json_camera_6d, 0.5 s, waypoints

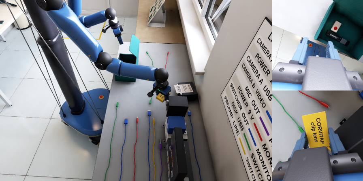R 162 32 1098, 15 48 86, 77 49 -41, 51. L -118 -384 1364, 25 60 76, 19 74 -64, 47. Base. Camera 1720, 1 -66 -75
{"right": {"position": [0.162, 0.032, 1.098], "rotation": [0.621, -0.725, 0.298, 0.769, 0.490, -0.412], "gripper": 0.051}, "left": {"position": [-0.118, -0.384, 1.364], "rotation": [0.950, -0.304, -0.068, 0.191, 0.742, -0.643], "gripper": 0.047}, "base": [0.000, 0.000, 0.000]}

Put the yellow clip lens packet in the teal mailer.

{"right": {"position": [-0.012, -0.033, 1.139], "rotation": [0.848, -0.520, 0.099, 0.479, 0.674, -0.562], "gripper": 0.049}, "left": {"position": [-0.118, -0.385, 1.363], "rotation": [0.950, -0.304, -0.069, 0.191, 0.741, -0.643], "gripper": 0.047}, "base": [0.000, 0.000, 0.000]}
